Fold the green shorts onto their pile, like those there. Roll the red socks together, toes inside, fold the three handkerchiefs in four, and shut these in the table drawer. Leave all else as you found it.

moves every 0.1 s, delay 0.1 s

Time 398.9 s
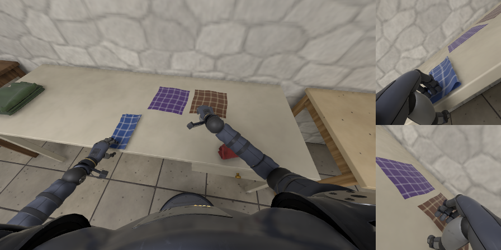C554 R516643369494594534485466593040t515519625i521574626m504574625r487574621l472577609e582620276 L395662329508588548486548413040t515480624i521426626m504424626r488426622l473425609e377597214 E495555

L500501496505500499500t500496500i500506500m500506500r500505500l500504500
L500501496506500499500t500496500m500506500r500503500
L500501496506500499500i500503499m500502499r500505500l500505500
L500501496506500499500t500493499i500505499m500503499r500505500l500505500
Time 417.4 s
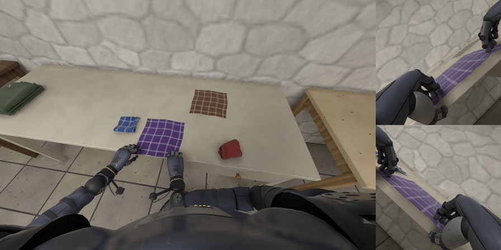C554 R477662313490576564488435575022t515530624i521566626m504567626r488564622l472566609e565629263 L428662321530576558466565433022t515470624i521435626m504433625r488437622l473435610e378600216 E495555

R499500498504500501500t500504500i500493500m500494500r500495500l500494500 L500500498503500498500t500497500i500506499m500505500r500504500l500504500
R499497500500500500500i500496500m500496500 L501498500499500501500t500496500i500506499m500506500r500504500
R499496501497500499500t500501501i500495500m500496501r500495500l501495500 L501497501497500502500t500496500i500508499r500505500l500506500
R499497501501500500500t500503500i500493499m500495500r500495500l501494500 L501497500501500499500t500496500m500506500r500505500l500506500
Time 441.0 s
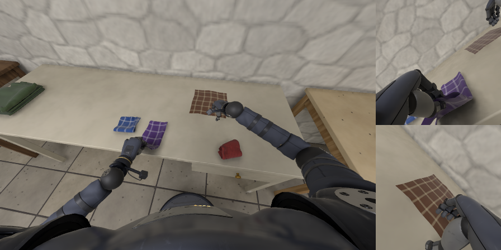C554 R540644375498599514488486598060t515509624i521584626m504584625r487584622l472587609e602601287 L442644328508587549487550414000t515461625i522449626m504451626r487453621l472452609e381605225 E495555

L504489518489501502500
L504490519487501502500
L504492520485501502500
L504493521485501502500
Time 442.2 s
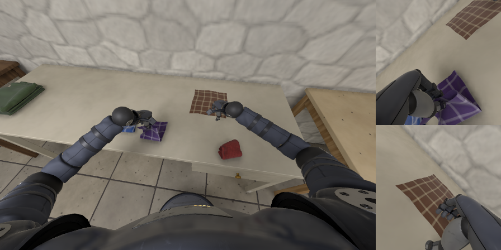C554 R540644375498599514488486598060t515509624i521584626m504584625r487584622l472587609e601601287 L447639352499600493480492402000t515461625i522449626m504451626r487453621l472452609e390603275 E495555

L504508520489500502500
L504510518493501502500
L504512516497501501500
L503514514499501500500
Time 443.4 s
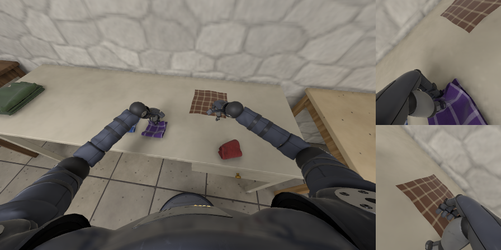C554 R540644375498599514488486598060t515509624i521584626m504584625r487584622l472587609e602601287 L451655368498600491478491403000t515461625i522449626m504451626r487453621l472452609e402606282 E495555

hold
L500500500501500500500
L500501500505500499500
L501503499509500498500e492504488
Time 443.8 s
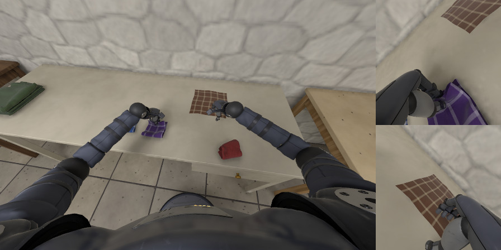C554 R540644375498599514488486598060t515509624i521584626m504584625r487584622l472587609e601601287 L451656369498600493478493403000t515461625i522449626m504451626r487453621l472452609e401607281 E495555

L501504499513500497500
L501505498515500496500
L500504498514500497500
L501504499511500498500
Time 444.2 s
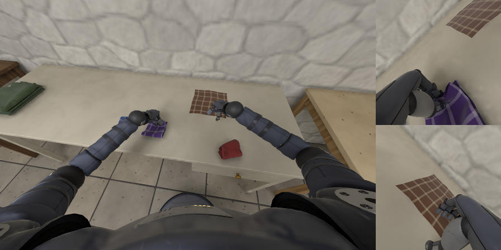C554 R540644375498599514488486598060t515509624i521584626m504584625r487584622l472587609e602601287 L451657369502599510478510403000t515461625i522449626m504451626r487453621l472452609e398609275 E495555

L501503500507500498500t501489496i499506497m500502498r500497500l500497500
L501501502t501495498i499501499m500498499r500495500l501496500
L500500503502500500500t500504499i499490501m500491500r500487501l500489500
L500500503503500500500t500501500i499497500m500495500r500493500l500494500
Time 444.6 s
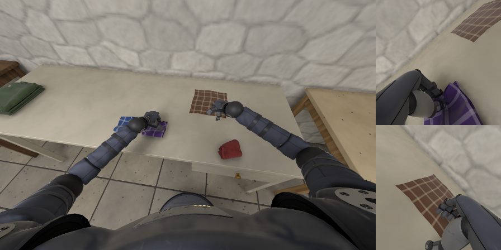C554 R540644375498599514488486598060t515509624i521584626m504584625r487584622l472587609e602601287 L452658370505598521478522405000t515461625i522447626m504449625r487449621l473448609e398612270 E495555

L501500502503500499500t500508500i499491499m500490500r500492500l500490500
L501499501503500499500t500504500i500497499m500496500r500497500l500495500
L501499501504500499500t500508500i500493500m500493500r500493500l500493500
L501499502504500499500t500504500i500497500m500497500r500496500
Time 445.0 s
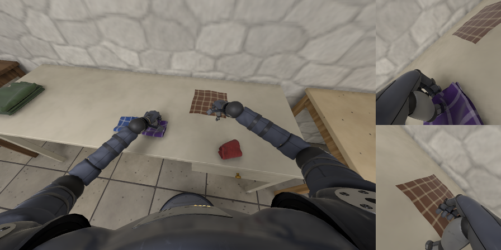C554 R540644375498599514488486598060t515509624i521584626m504584625r487584622l472587609e602601287 L452657371506596526478527406012t515466624i521440625m504439625r487440622l472438609e398613268 E495555

L500498502504500499500t500506500i500495500m500495500r500494500l500494500
L500498502504500499500i500497500m500497500r500497500l500497500
L501497504504500499500t500505500i500495500m500495500r500495500l500495500
L501496506504500499500
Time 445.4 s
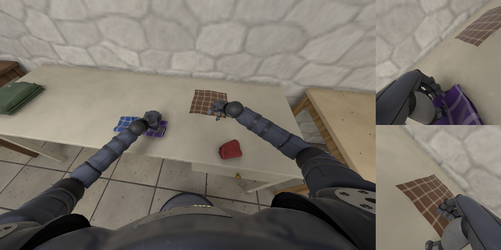C554 R540644375498599514488486598060t515509624i521584626m504584625r487584622l472587609e602601287 L452657372507595532479533408024t515472624i521434625m504434625r487434622l472432609e399614267 E495555

L501497509504500499500t500503500i500497500m500497500r500496500l500496500
L501498510t501503500i500497500m500497500r500497500l500497500
L501497510500500500500t501503500i500497500m500497500r500497500l500497500
L502496509498500501500t500504500i500497500m500497500r500497500l500497500
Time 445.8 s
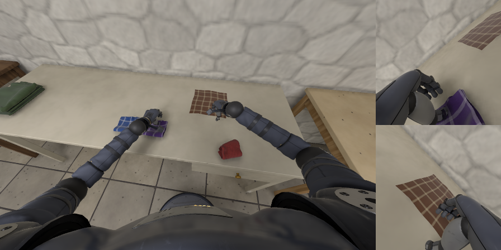C554 R540644375498599514488486598060t515509624i521584626m504584625r487584622l472587609e602601287 L453655376508593535479536409032t515476624i521430625m504430625r487429622l472427610e401614269 E495555

L502493506497500501500
L501490504i500498500m500498500r500498500l500498500
L500489502498500500500t500501500
L500489501t500501500i500498500m500498500r500499500l500498500
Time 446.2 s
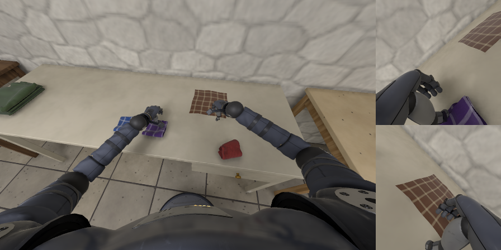C554 R540644375498599514488486598060t515509624i521584626m504584625r487584622l472587609e601601287 L453652378508594532479533408038t515479624i521427625m504427625r487426622l472424610e401612273 E495555

L500489501499500501500t500501500m500499500
L500489501t500501500
L500493501499500500500
hold
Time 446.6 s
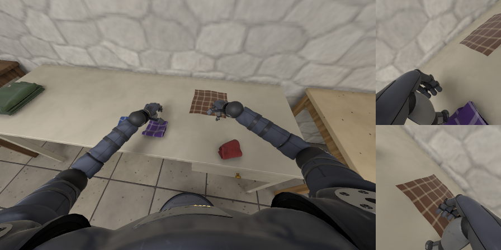C554 R540644375498599514488486598060t515509624i521584626m504584625r487584622l472587609e602601287 L454648379507595531478532408040t515480624i521425625m504425625r487425622l472423610e400611274 E495555

hold
hold
hold
R503502501499500500500i500501500m500501500r500501500 L512496502498501501500t500502500i500499500m500498500r500498500l501499500
R507504502497500500500t500499500l500501500 L523493504497503501500t500503500i500497500m500497500r500496500l501497500
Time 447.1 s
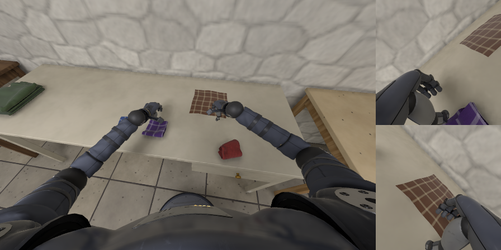C554 R540644375498599514488486598060t515509624i521584626m504584625r487584622l472587609e602601287 L454648379507595530479531407041t515481624i521425625m504425625r487425622l472423610e401610276 E495555

R509505503497500499500i500501500 L528493505496504501500t500503500r500497500
R509505503497500499500t500499500i500501500m501501500r500501500 L528495505495504502500t500504500i500497500m500497500r500497500l500497500
R509505502497500500500 L528495506495503501500e516493521
R508504502497501500500t500499500i500501500m500501500r500501500 L528496506496503501500t500503500i500497500m500497500r500497500l500497500
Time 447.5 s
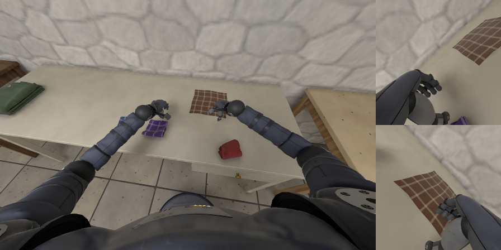C554 R544646376499600509487491599062t515509624i521585626m504585625r487586622l472588609e602599288 L466645381506597523473524407048t515485624i521422625m504422625r487421622l473419610e408608284 E495555

R508505503497501500500 L528497506496504501500
R508505503497500500500t500499500i500501500m500501500r500501500l500501500 L528498506495504502500t500503500i500497500m500497500r500497500l500497500
R509505503498500499500t500499500 L527499507495504502500
R509505502498500499500t500499500i500501500m500501500r500501500 L527500507495504501500t501503500i500497500m500497500r500497500l500497500
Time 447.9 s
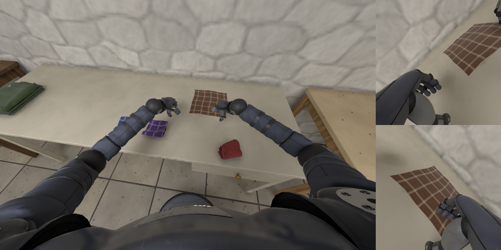C554 R547648377499600505488495599063t515508624i521586626m504586625r487586622l472589609e603598289 L478644383505599516467517407055t514488624i521419625m504418625r487418622l473416610e417605292 E495555

R508505502497500500500t500499500 L527501507495505501500
R508504503497500500500t500499500i500501500m500501500r500501500l500501500 L527503507495505502500t500503500i500497500m500497500r500497500l500498500
R508504503497500500500t500499500 L527507507494505503500
R508505503497500499500t500499500i500501500m500501500r500501500 L526510508494505503500t500503500i500497500m500497500r500497500l500498499
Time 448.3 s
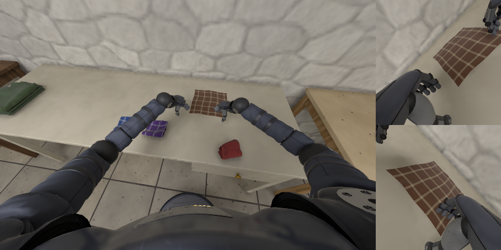C554 R551650378500600501488499599065t515507624i521587626m504587625r487587622l472589609e603597289 L490645386503600508460508409061t515491624i521416625m504415625r487415622l472412610e428601299 E495555

R508505502497500499500t500499500 L525511508495505503500
R508505502t500499500i500501500m500501500r500501500l500502499 L524513508495504502500t500503500i500497500m500497500r500497500l500498499
R508505502498500500500t500499500m500501500 L523515507495504502500l500498500e533481514
R508505502497501500500 L521515507495504502500e533478513
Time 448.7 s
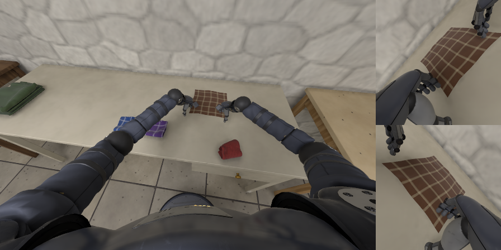C554 R555653379500600497488503599067t515506624i521588626m504588625r487588622l473588609e603597290 L501651389499600499454498411067t515494624i521412626m504412625r487412622l472410609e443595305 E495555

R504506502 L512511505e522485508
R501507501 L504509502500501501500e509494503
R499507499 L499507500e502498501
R499507499 L499507499e501499500
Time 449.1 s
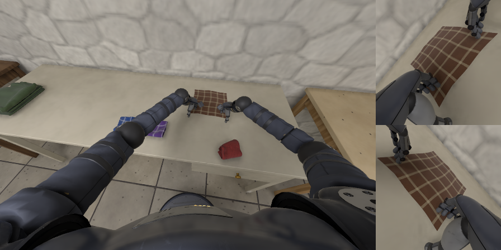C554 R556656380500600495489505599067t515506624i521588626m504588625r487588622l473587610e602597290 L505656390497600495451494413068t515494624i521412626m504411625r487411622l472409609e449590307 E495555

R500507500 L499507499e501499501
R500507499 L500507499e501499500
R498505495 L497504496e492502500
R494502491l500503499 L493502491m500501500e481506499
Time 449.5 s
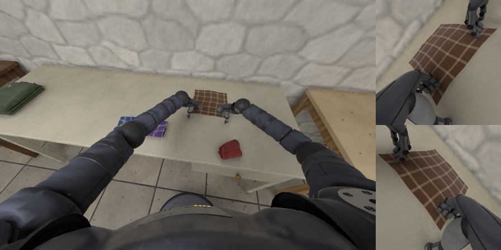C554 R556658380500600495489505599068t515506624i521588626m504588625r487588622l473587610e601598290 L505658390497600496451495413068t515494624i521412626m504412625r487411622l472410609e448590308 E495555

R491502488499499500500 L490502487499499500500m500501500e476509496
R489502487i500501499r500499500l499502499 L488502486t500499500r500502500l500502500e475509495
R487502486i500499500m500499501 L487502485i500501500r500501500l500501500e473508494
R486502485499499500500i499500500l499501500 L485502485i499500500r500502500l500501500
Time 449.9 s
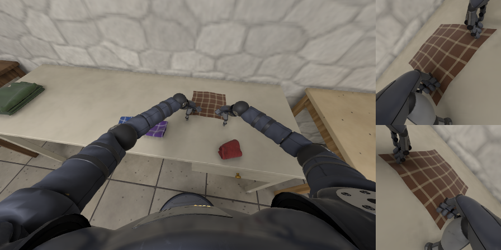C554 R552658375500600495488505599068t515506624i521588625m504589625r487588622l473587610e602600288 L501658385497600496451495413068t515494624i521412625m504412625r487412622l472411609e437594306 E495555

R484502485t500501500i500499500m500498500l499504499 L483502484499499500500i500501500m500501500r501500500l500499500
R482502484499499499500m500499500r500498500l500501499 L481502484t500499500r500502500l500501500
R479502484t500506500i500498500m500499500r500495500l500497500 L479502483499499500500t500494500i500503500m500502500r500504500l500504500
R478502484499499500500t500501500i500499500r500498500l500499500 L478502482499499500500t500499500i500502500r500500499l501500500
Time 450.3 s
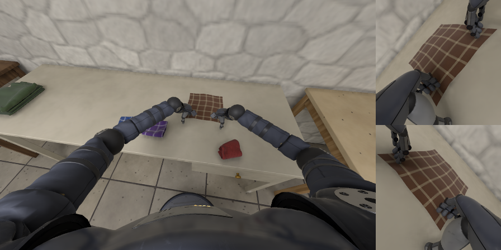C554 R545658369501600495487505599066t515506624i521587625m504587625r487587622l473588609e601602287 L494658378498600496452495412067t515493624i521412625m504412625r487414622l472412609e425597302 E495555

R478502483m501499500r500502500l500502500 L477502481t500501500r500498500l500498500
R478502482499498500500m501498500r500502500 L477502481499499501500t500502500i500501500r500498500l500499500
R479501481i500499500m501498501 L478502481499498501500m500502501
R479501481t500501500m500500501r500498500l500498500e496504498 L479502480t500499500m500500501r500503500l500502500
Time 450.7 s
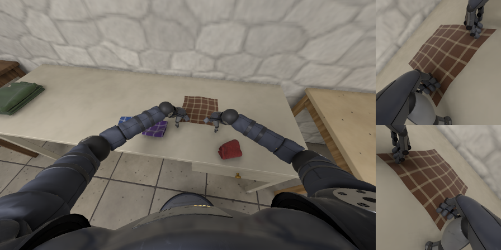C554 R537658363501600495486505599064t515508624i521587625m504587625r487586622l472589609e599604286 L486658371498600496453495412065t515492624i521413625m504413625r487413622l473411609e416599298 E495555

R481502480499499501500t500501500m500499500r501500500l500501499 L481502479499499500500t500499500i500502500m500502500r500501500l500499500
R484502479i500499500r500497500l500499500 L483502478i500501500m500501500r500502500l500501500
R489502478m500499500r500501500l500501500 L488502478m500502500r500499500l500499500
R494502477t500501500r500498500l500496500 L493502478t500499500m500501500r500502500l500502500
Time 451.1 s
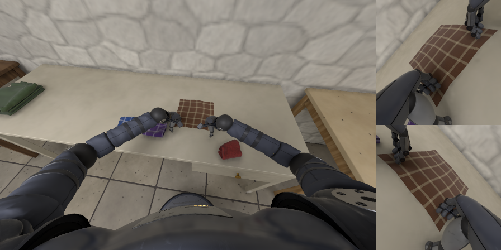C554 R528659354500600495485505599062t515508624i521586625m504585625r487585622l473588609e598607283 L477659361498600496454496411063t515492624i521414625m504414625r487415622l473413609e404601290 E495555

R497501477i500499500r500501500l500499500 L496502477i500501500m500502500r500499500l500500499
R497501476r500498500l500498500 L496502476m500501500r500502500l500502500e488501490
R497502477m500499501r500501500l500501500 L496502477m500502500r500499500l500499500
R496502477t500501500r500498500l500499500 L496502477t500499500m500500501r500502500l500502500
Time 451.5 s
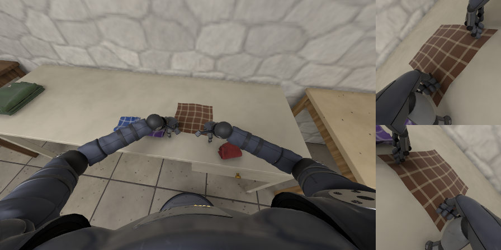C554 R526658344500600495484505599061t515509624i521585625m504585625r487584622l473586609e600608279 L475659352498600496454495411062t515491624i521415625m504415625r487416622l472414609e399601285 E495555

R496502477t500505500i500497500m500499500r500495500l500496500 L496502477t500495500i500503500m500501500r500505500l500505500
R497502477t500501500i500499500m500498500r500499500l500501500 L496502478t500499500i500501500m500500501r500501500l500501500
R498502478r500502500l500502500 L497502479498499501500t500496500i500503500m500502500r500504500l500503500
R497502479t500499500m500498500l500502500 L497502479t500501500i500501500m500502500r500498500l500497500
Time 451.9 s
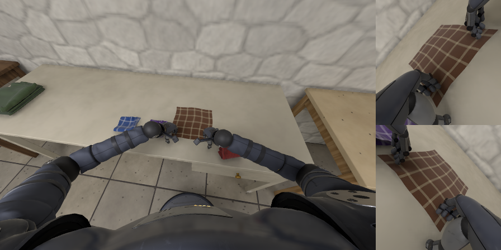C554 R525658334500600495485505599058t515511624i521583625m504585625r487582622l472585609e601610274 L474658342498600496455495411059t515488624i521416625m504414625r487418622l472416609e395603280 E495555

R497502479r500501500 L496502479m500503500
R497501480498500499500t500501500i500499500m500499500r500498500l500498500e503500495 L496502480m500503500l500498500
R498501481t501500500m500499500r500499500l500499500e503500496 L496502481
R498502482t500501500i500499500r500498500l500498500 L497502481i500501500
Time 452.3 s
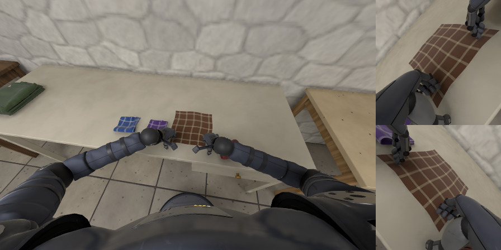C554 R524659326501600494485506599058t515511624i521584625m504584625r487583622l472585609e602610271 L473659334498600495455495411057t515489624i521417625m504417625r487417622l472414609e391603275 E495555

R497502482i500499500r500501500l500501500 L497502482
R497502483r500499500l500499500 L497502483m500502501
R498502484i500498500r500501500l500501500 L497502485i500502500
R498502485i500499500r500498500l500498500 L497502485t500499500i500501500m500501500r500503500l500503500
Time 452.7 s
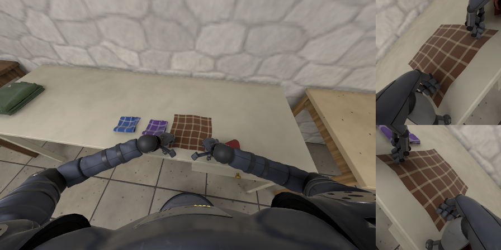C554 R522658319501600494485506599057t515511624i521584625m504583625r487582622l472584609e602611268 L472658326498600495455495411057t515489624i521417625m504418625r487417622l472415609e389604271 E495555

R498502486t500505500i500497500m500499500r500496500l500496500 L498502486r500501500l500501500e494498495
R498501487t500501500i500498500r500500499l500500499 L498502488
R499501492t500499500m500498501r500502500l500502500 L498502493m500499500
Rl500503500 Ll500499500
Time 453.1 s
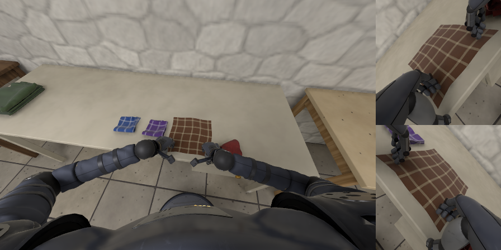C554 R522658313501600494485506599054t515514624i521582625m504583625r487581621l472583609e602612266 L471658321498600495455495411056t515488624i521418625m504419625r487418622l472416609e387603269 E495555

hold
Lm500500501
R500502499501500500500t500502500i500499500r500496500l500496500 L499502499500500500500t500499500r500502500l500503500
R500504497506500501500t500501500m500498500r500499500l500499500 L499504497505500498500t500495500i500503500m500501500r500505500l500506500
R500506494512500502500m500499500r500497500l500498500 L498506495511500495500t500498500m500503500r500502500l500502500
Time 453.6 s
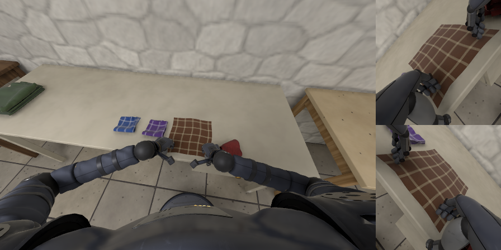C554 R522658313501600496485504599054t515513624i521581625m504582625r487581622l472582609e603612264 L471658321498600496455496411055t515488624i521418625m504418625r487419622l472417609e386603267 E495555

R500507492514500503500t500505500i500498500m500498500r500495500l500496500 L498507493513500493500t500497500m500501500r500504500l500503500
R500507492515500503500t500503500i500497500m500497500r500498500l500498500 L498507492514500493500i500503500m500503500r500501500l501500500
R499507493515500503500t500503500i500498500m500499500r500497500l500496500 L498506493514500493500t500497500i500502500m500501500r500503500l500503500
R499506494515500503500t500507499i500496500m500497500r500497500l500497500e503500483 L498506494514500493500t500493499i500504500m500502500
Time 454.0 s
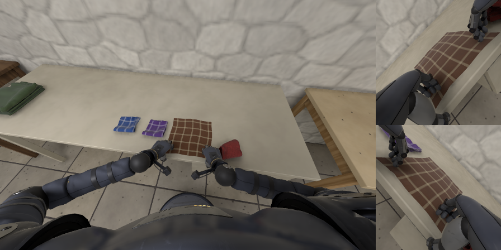C554 R521660311497598518485482597049t515516624i521579625m504581625r487577622l472580609e605613255 L471660319508598517456519412050t515484624i521421625m504419625r487423622l473420609e383606254 E495555

R499506494515499502500t500502500m500495500r500499500l500499500 L498506495514500493500t500498500m500505500r500501500
R499505494515499502500t500503500i500495500r500498500l500498500 L499505495514500493500t500498500i500505500r500503500l500502500
R499505494514500503500m500495500 L500504494513500494500m500504500r500502500l500502500
R499504495513500503500t500504500i500495500m500495500r500496500l500496500 L500504494511500495500t500496500i500505500m500504500r500504500l500504500
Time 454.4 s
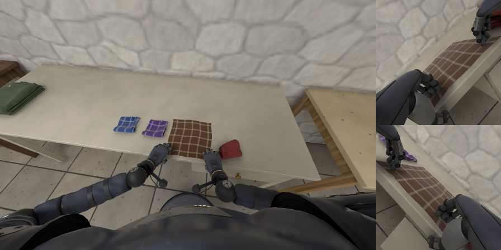C554 R521662309494592540485460590042t515520624i521575625m504577625r487575622l472577609e605613248 L471662317519591536459541418042t515481624i521425625m504423625r487425622l472423609e383609240 E495555

R499503496510500502500t500503500m500495500 L499503496509500496500m500504500
R499502496508500501500t500504500i500495500m500495500r500495500l500496500 L499502497508500496500t500496500i500505500m500504500r500504500l500504500e508506479
R499502497507500501500m500495500r500497500 L500501498508499496500t500497500m500504500
R499502497507500501500t500504500i501495500m501495500r500496500l500496500 L500501497507500497500t500496500i500505500m500504500r500504500l500504500
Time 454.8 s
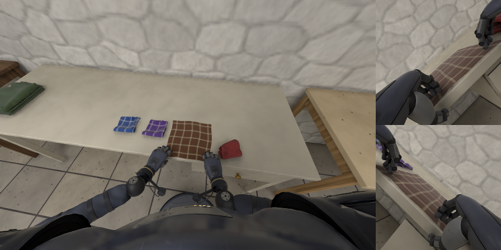C554 R520662308492584553487446583033t515524624i520571625m503573625r487570622l472572609e604614244 L471662316525584548462554425034t515477624i521429625m504428625r488430622l472428609e387612230 E495555

R499502496508500501500m501495500 L500501496507500497500m500504500
R499501496508500502500i500498500m500499500r500496500l500496500 L500501496507500496500t500496500i500506500m500505500r500504500l500504500
R499501497507500502500t500506499i500496499m500497499r500496500l501496500 L500501497507500497500t500496500m500504500r500503500
R499501497507500501500t500504500i500494500m500494500r500496500l501496500 L500501497506500498500t500496500i500506500m500505500r500505500l501505500e509503488
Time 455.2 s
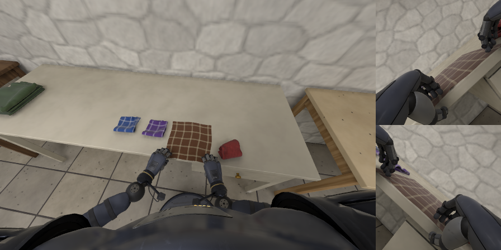C554 R520662307490578562488437577027t515527624i521568625m504569626r487566622l472568609e603615242 L471662314529577556465563431025t515472624i521433626m504433625r488434622l472432609e392614221 E495555

R498500498506500501500t500504500m500495500l500497500 L500501497505500498500t500496500m500505500r500503500
R499499498t500502500i500495500m500495500r500495500l500495500 L500500498503500498500t500497499i500504499m500501500r500505500l500506500
R499498499499500500500t500503500i500494499m500494499 L500499500500500500500t499498500i500506499m500504500l500503500
R499496501498500499500t500503500i500493499r500494500l500494500 L501497501498500501500t499497500i500507499m500505499r500505500l500505500e508503489
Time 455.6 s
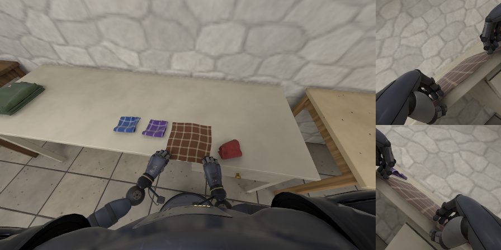C554 R519662306489573567489432572017t515532624i521563626m504564626r487561622l472562609e602615242 L471662314531573561467568435017t516468624i521437626m504436625r488439622l472438609e392614219 E495555

R499497501502500500500t499503500m500495500r500494500l500495500 L501496500501500500500m500505500r500505500l500505500e506503492
R500498500506500501500t499504500i500496500m500496500r500494500l500494500 L501497499505500498500t500496500i500506500m500505500r500505500l500505500e497500504
R499499500505500501500t500504500i500496500m500495500r500494500l500494500 L500498500505500497500t500496500i500505500m500505500r500505500l500505500
Rt500504500i500496500m500495500r500494500l500494500 L500499501t500496500i500505500m500505500r500505500l500506500
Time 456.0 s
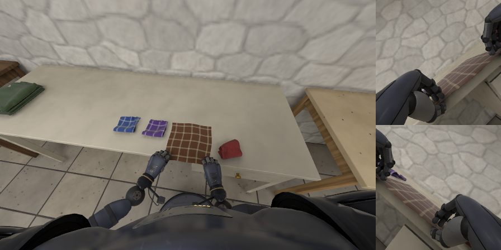C554 R519661306489571570489429570006t515536624i521556625m504557625r487553622l472555610e601616241 L472661314532571563468571437006t515464624i521444626m504442625r487445622l472444609e392614219 E495555

Rt500502500i500496500m500495500r500494499l500494500 Lt500496500i500506499m500505500r500505500l500506500
R501499500t500499500i500496500m500495500r500496499 Lt500501500i500506499m500505500r500505500
R501495501497500499500i500495500m500494500 L500496501497499502500i500506499m500506500
R501491503495500499500i500495499m500494500 L500491503495500503500m500506500
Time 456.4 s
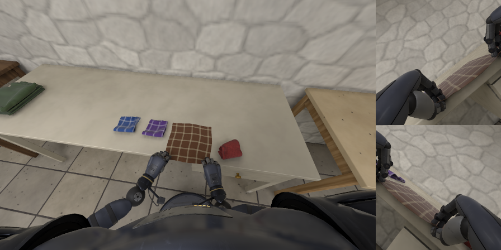C554 R519660306489570570489429569001t515536625i522552626m504552626r487548622l472549610e602615242 L472660314532570563468571437000t515464625i521448626m504448626r487451622l472450609e393615218 E495555

R500488504494500499500t500504499i499499499m500499499 L500488503495500503500t500493499i500503499m501501499e510502486
R500486504494500499500t501509498i499498499m500499499 L501485504495500503500t501489497i500503498m501500498e502500497
R501485505494500499500t501510498 L502483505496500502500t501487497i499504499m500500499
R501484507495500499500i500496499m500499499 L501484507496500502500t501487496i499505498m500502499
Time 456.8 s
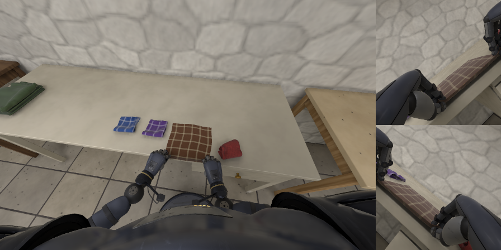C554 R519655308490577563488436576000t515538624i521551625m504549625r487547621l472548610e604614242 L472655315529576558466565432000t515463625i521451625m504451625r487453622l472450609e394615217 E495555

R501484509496500499500 L501485509495500502500t501487496i499506498
R501485510496500499500t500507498m500498499e504496510 L501485510495500502500t501487496l500501500
R501486511495500500500i499495498 L502486511495500502500
R502486514495500500500t500508497 L503487513495500503500i499508497
